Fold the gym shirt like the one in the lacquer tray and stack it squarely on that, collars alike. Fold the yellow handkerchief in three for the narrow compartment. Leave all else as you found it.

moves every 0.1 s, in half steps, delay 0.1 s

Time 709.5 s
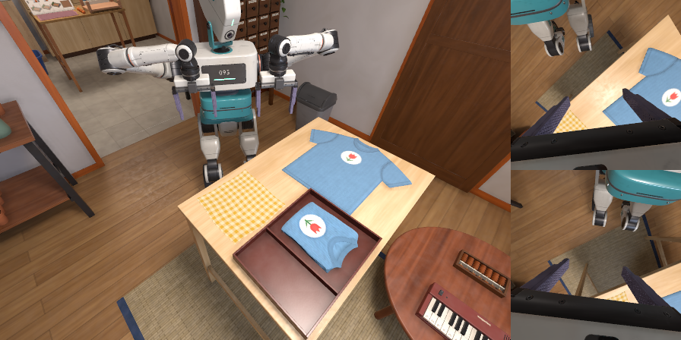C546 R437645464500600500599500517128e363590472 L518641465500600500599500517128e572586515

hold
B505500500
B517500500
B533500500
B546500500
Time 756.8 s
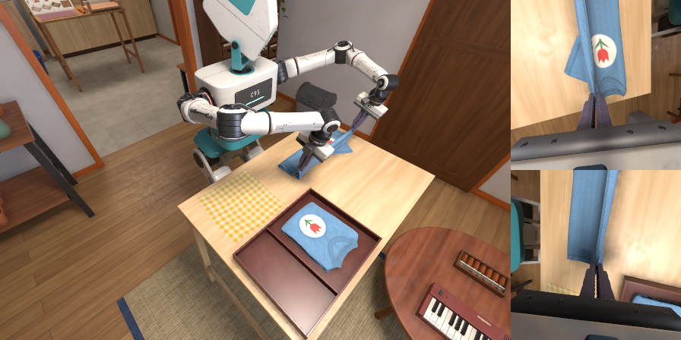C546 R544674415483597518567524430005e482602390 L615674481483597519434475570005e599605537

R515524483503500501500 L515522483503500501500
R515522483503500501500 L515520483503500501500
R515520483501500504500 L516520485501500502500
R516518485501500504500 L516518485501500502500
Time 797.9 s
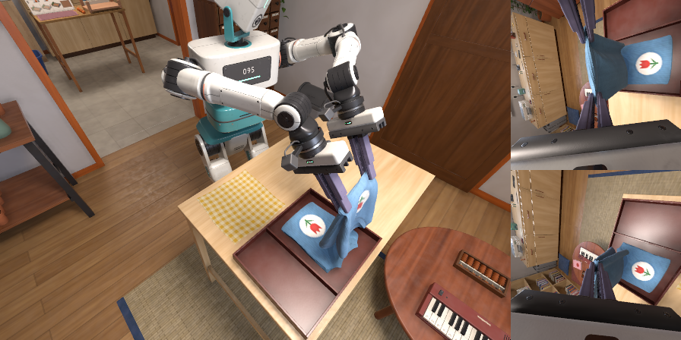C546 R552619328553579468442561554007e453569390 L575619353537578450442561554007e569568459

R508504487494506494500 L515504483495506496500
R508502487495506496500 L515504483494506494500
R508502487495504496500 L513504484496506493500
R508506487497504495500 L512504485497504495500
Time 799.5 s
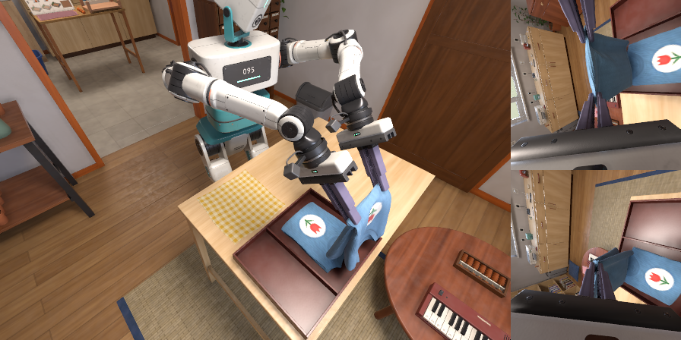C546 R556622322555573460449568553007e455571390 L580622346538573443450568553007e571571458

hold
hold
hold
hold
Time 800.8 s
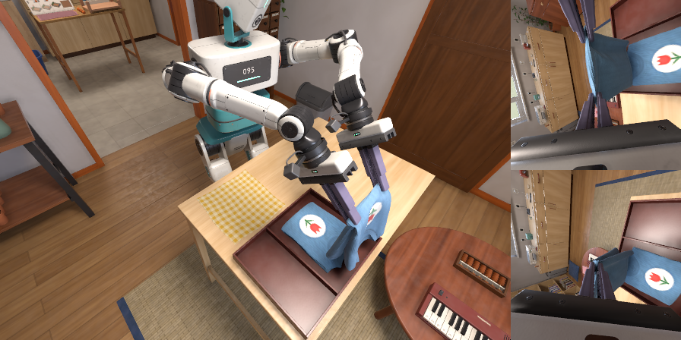C546 R556622322555573460450568553007e455571390 L581622346538573443450568553007e571572458

R508518490499500498500 L508520490499500498500
R508522487 L509524489
R507522488497502499500 L506522491497500499500
R507522493 L504522492
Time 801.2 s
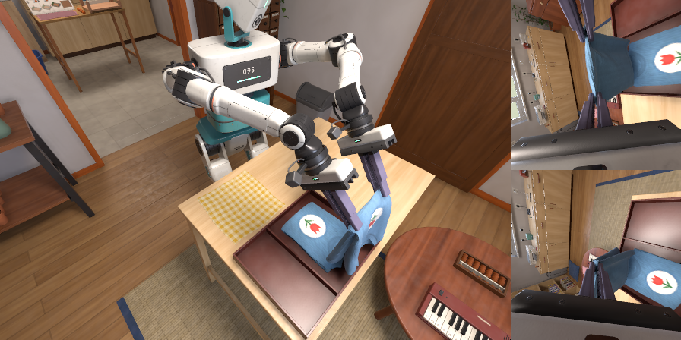C546 R557626320556572459450569553007e457574389 L582626344538572442450569553007e570574457

R506520494499500498500 L506520494499500498500
R503520493499500498500 L504518495
R499518496 L501518497
R500516500 L499518498
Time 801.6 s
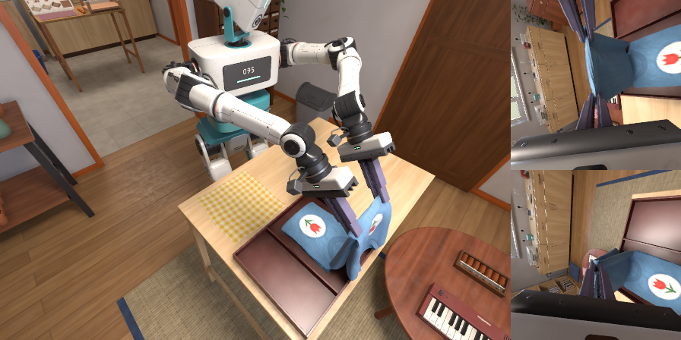C546 R558631319556571458451569552007e458577389 L583631343539572442450569552007e570577456

R500516500 L500516500
R498516501e500498500 L498516501
R497516502e498494501 L499514503
R498512504e496500498 L498514504
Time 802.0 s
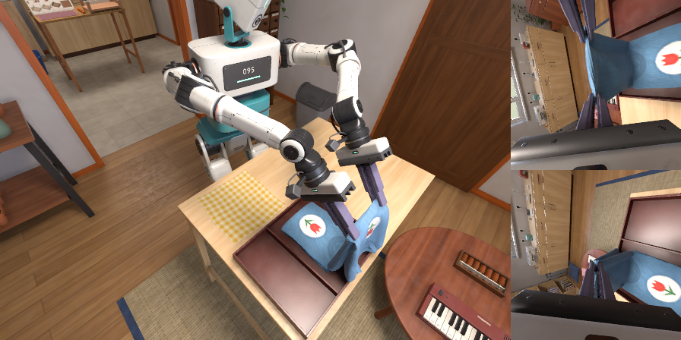C546 R558634319556571458451569552007e458577389 L583634343539571442450569552007e571578455

R497512502e495502496 L496514505
R495512503e492500496 L496512505
R493510507e489498495 L494508506
R489508509e484496494 L492508510
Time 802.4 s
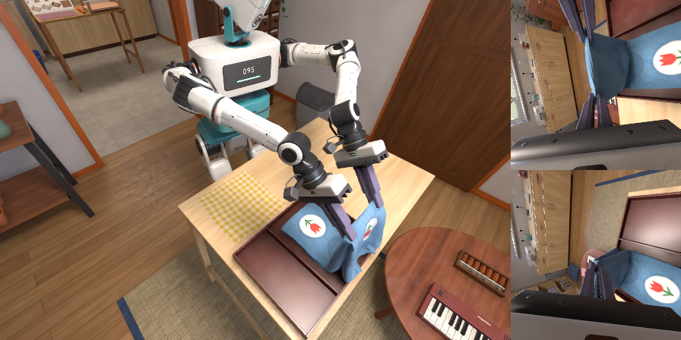C546 R557637320556571458451569552007e456577388 L582637344539571442450569552007e572578456

R488506511501500502500e484496494 L489506512501500502500
R489506512e485494496 L487506513
R487508513503500501500e486490497 L487508513503500501500
R487510513503500501500e486492497 L487510513503500501500
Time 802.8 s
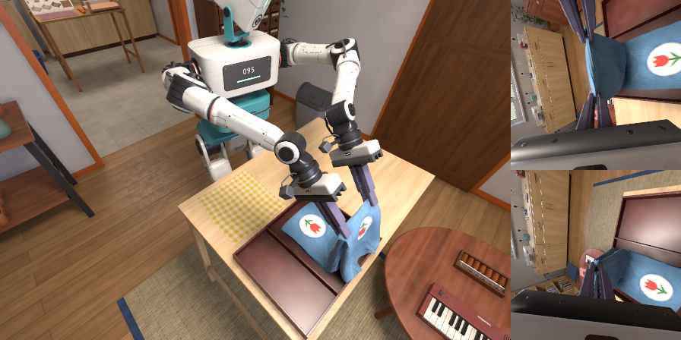C546 R554639323555572459450568553007e453576387 L579639347538572442449568553007e573578457

R487512513e485494496 L487510513
R486514514502500503500e484500494 L488514515502500503500
R486514514e484500494 L487514516
R487516516504500502500 L486516514504500502500
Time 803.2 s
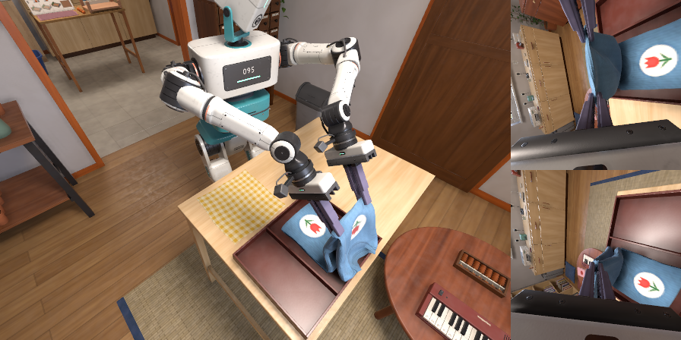C546 R551642326554574460449567554007e449575386 L576642350537574443448567554007e574577458

R486514514 L486516514
R484516513502500503500 L484518516503502501500
R486518514e486500497 L487518516501500502500
R487518516503500501500e484506494 L487518516502500503500
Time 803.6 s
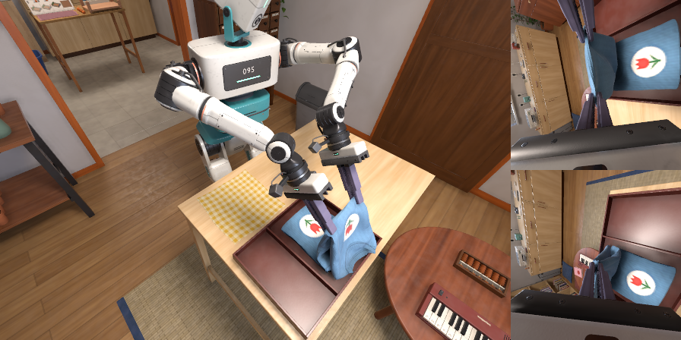C546 R548645329553575461448565555007e446574386 L573645353536575445448565555007e575577459

R486518514503500501500e484506494 L486518514504500502500e499496503
R486518514502500503500e488502496 L487518513
R486520514502500503500 L486520514501500502500
R486522514e487506494 L486522514502500503500
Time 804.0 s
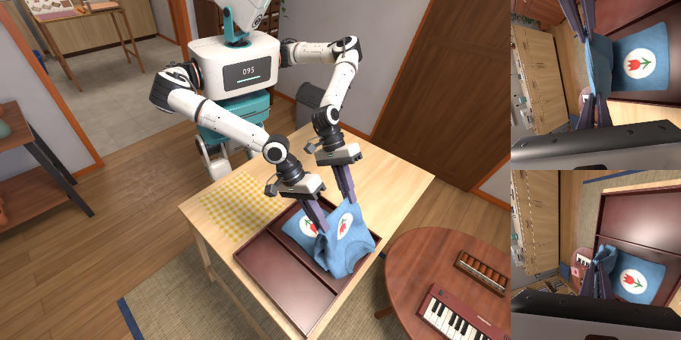C546 R545649333552577463447563556007e443575385 L570649356535577446447564556007e575577459

R486522514501500502500e483512492 L486522514504500502500
R486522514504500502500e487510494 L486522514
R487520513e491504497 L487522513
R494514509e494502499 L494514509501502502500
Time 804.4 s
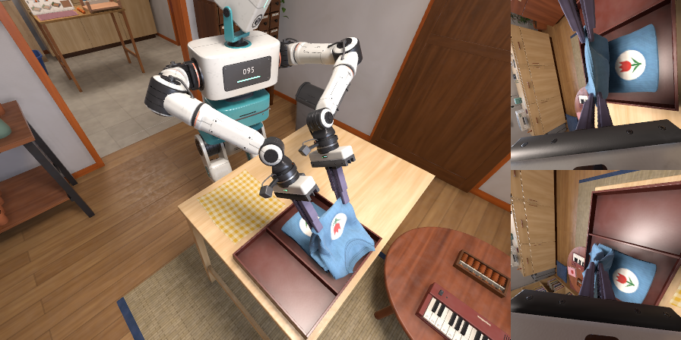C546 R542654336551578464446562557007e440577383 L567654359534578447446562557007e575578459

hold
hold
hold
hold
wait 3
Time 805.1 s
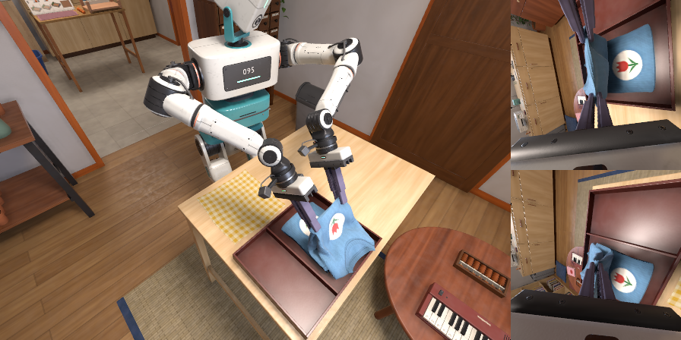C546 R542655336551578464446562557007e440577383 L566655360533578447446561557007e576578459

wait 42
R493508507 L493508507
R486516514501500502500e487508494 L487516513502498499500
R483518514e486512493 L486518514503498501500
R484518513501500502500e487510494 L486518514
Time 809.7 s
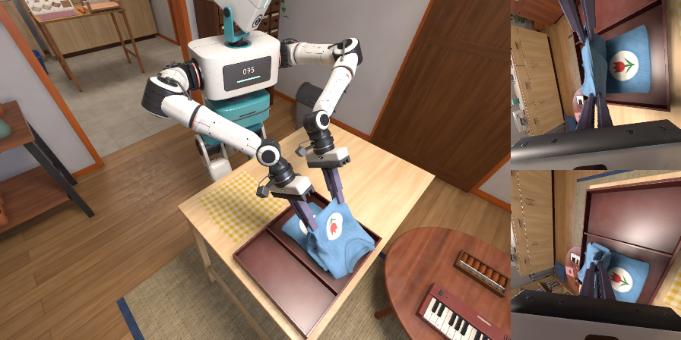C546 R539658338550579464445561558007e438578383 L564657362533579448445561557007e576578459

R487516513501500502500e488508496 L487518516501500502500
R487516513504502502500 L487518513503500501500
R486518514 L487518513503500501500
R486520514501500502500e488508496 L487518513502502503500
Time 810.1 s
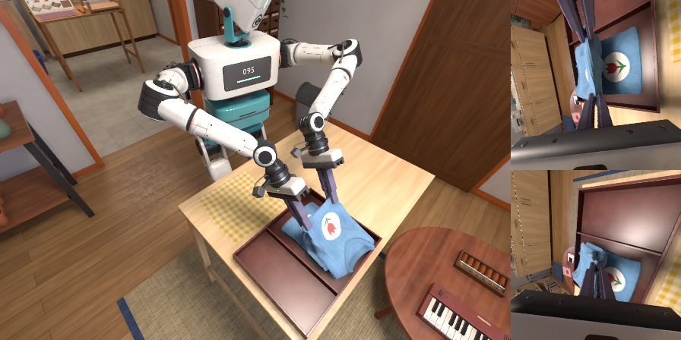C546 R536661341549580466445559559007e436579382 L561661365533580449444560558007e576579459

R487518513501500502500e484516494 L487518513
R487516513e487516494 L487518513503500501500
R488516511501500502500 L486516512503500501500
R488516511 L487516513
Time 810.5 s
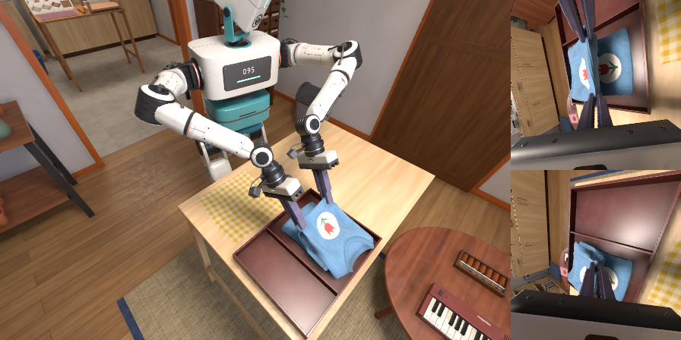C546 R534665344548581466444558559007e433582381 L558665368531581450444558559007e576580458

R489516512504500502500 L489516512501500502500
R489518512 L491516511504500502500
R489518512 L489516512
R489516512501500502500e491514497 L489516512501500502500
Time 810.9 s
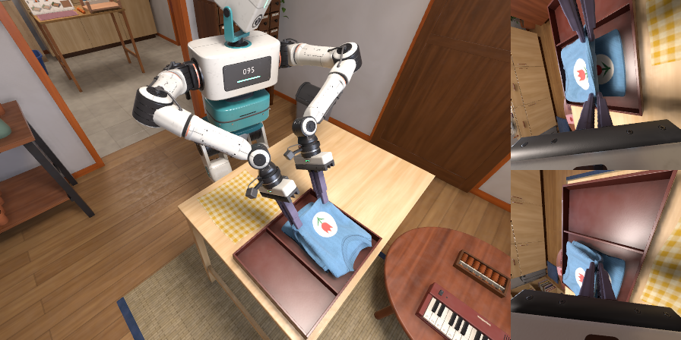C546 R531669347547582467443557560007e431583381 L556669370530582451443556560007e576582458

R489514512502500503500e488518496 L489518512501500502500
R488516511e491514497 L491518511
R489516509503500501500e491514497 L489516509504500502500
R491516511503500501500e496510498 L489514509
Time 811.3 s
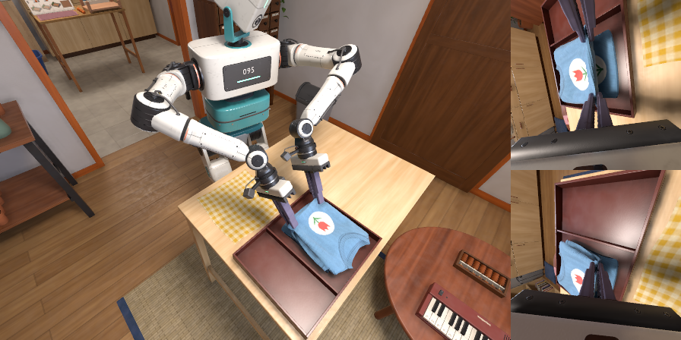C546 R529672349546583469443555561007e429587380 L554673373529583452442555560007e576583458

R491516511 L491514511
R491514508501500502500 L491516511501500502500
R491514508502500503500 L492514510
R491514508 L491514508503502501500
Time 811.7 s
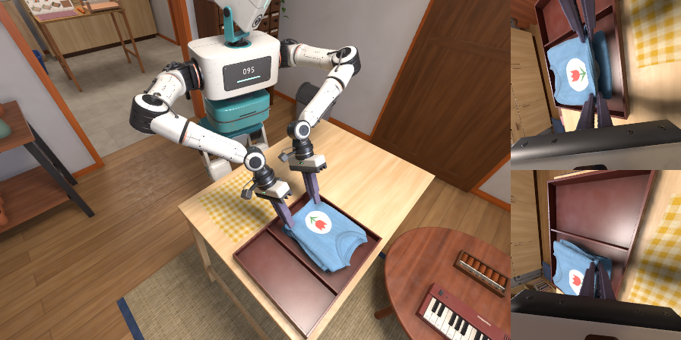C546 R527675351545584470442554561007e428587380 L552675375528584453442554561007e576584457

R493512507 L493512507
R493510507503500501500e492512498 L493512507502500503500
R493510507e489516498 L493510507
R494510506501500502500e489518498 L494510506
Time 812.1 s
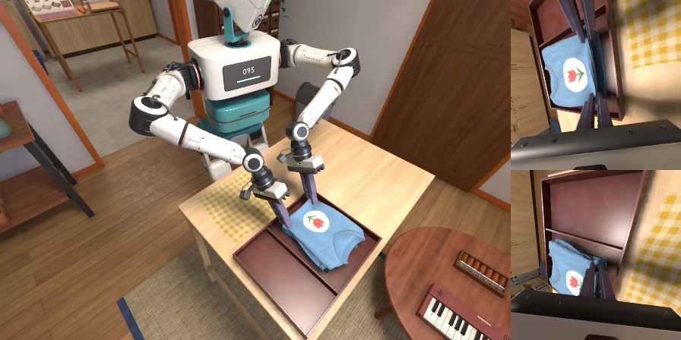C546 R525678353545585471442552562007e427589379 L550678376527584454441552561007e576585457

R494510506 L493512507503500501500
R494512506 L493512507
R495508503501500502500 L494512506
hold
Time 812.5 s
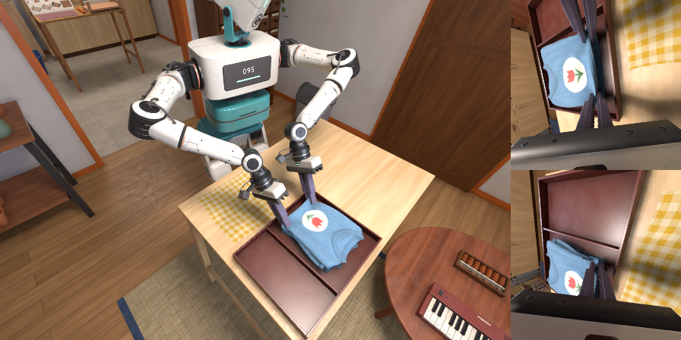C546 R525679354545584470441553562007e426592379 L549679377528584454441553561007e576586457

hold
hold
hold
R498498501502500503513 L496500505503502505513
R498490501503500505529 L496494505504502507529
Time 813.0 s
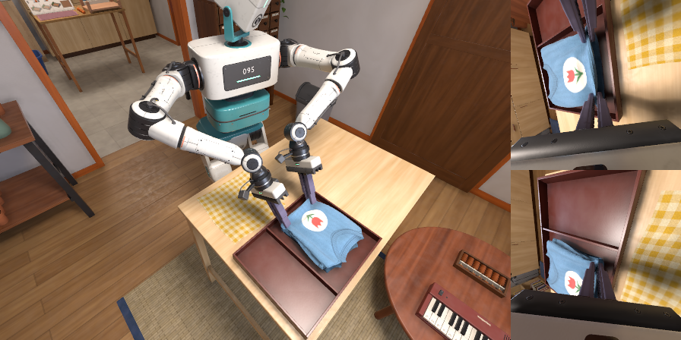C546 R524679354545585471441552562007e426592379 L549678377527584454441553562007e576586457

R500488500503500505500 L498494504
R500490500504500502500 L498492501504500502500
R500492500 L500490500504500502500
R500494500501500502500 L500494500
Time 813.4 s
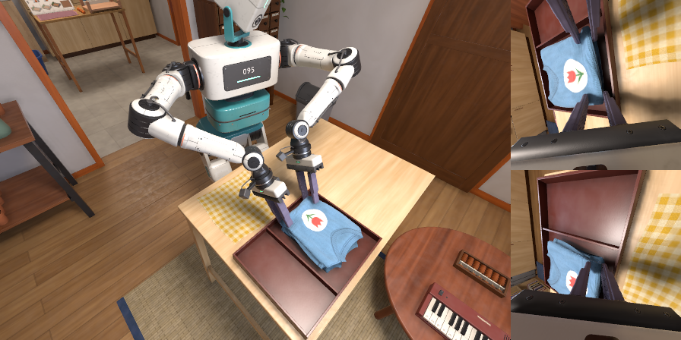C546 R524677354543586473440550563036e426590379 L549677378525586456440549563036e577585458

R499496503 L500496500
R498496501 L498496501
R497494502 L497494502501500502500
R496490505501500502500 L496490505
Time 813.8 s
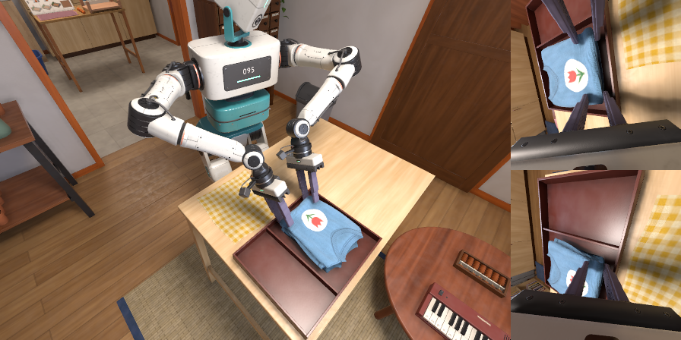C546 R524676354542587473440549563036e426589379 L548676378524587457440548564036e577584458

R496482505502500503500 L494484506501500502500
R493478507504500502500 L493478507504500502500
R492476510504500502500 L493474507505500504500
R492472510505500504500 L491472508503500505500
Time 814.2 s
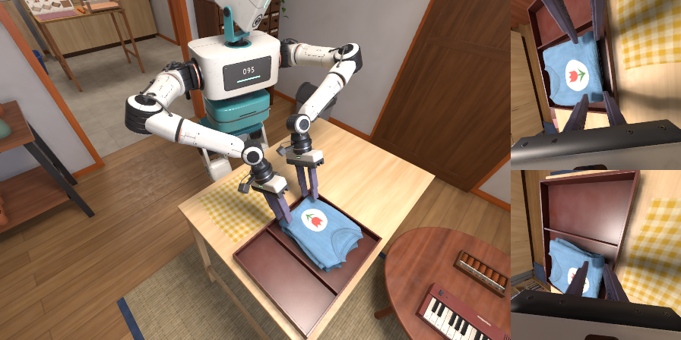C546 R522671356541588475439546564036e424587380 L547671380522588459439546565036e578581459

R491470508505500504500 L491474511505500504500
R489474509505500504500 L491474511505500504500e499480506
R489474512506500506500 L489474509505500504500
R489474512506500508500 L489474512506500506500
